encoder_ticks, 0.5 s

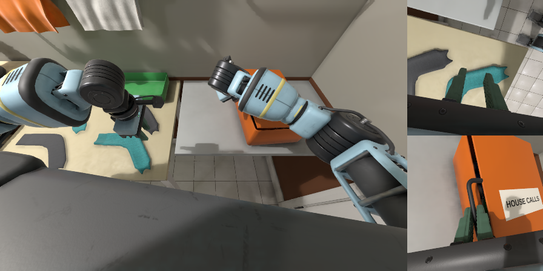R joints 99 7 -77 78 27 -100 38, 649 -63 916, 59 -35 -73, 20 -81 55, 8. L joints 98 59 -72 132 78 -96 -10, 405 248 918, 12 2 -99, -98 -18 -12, 30. Torso joints 407. Base. Head 9 57. Camera 182 11 1299, 53 9 -84, 16 -99 0
3171,2125,1173,2931,2350,906,2482,8,3166,2719,1228,3547,2930,951,1938,30,407,0,0,2048,2152,2699

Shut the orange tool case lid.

3166,2117,1167,2916,2346,910,2480,6,3166,2720,1228,3548,2930,951,1937,30,407,0,0,2048,2152,2698
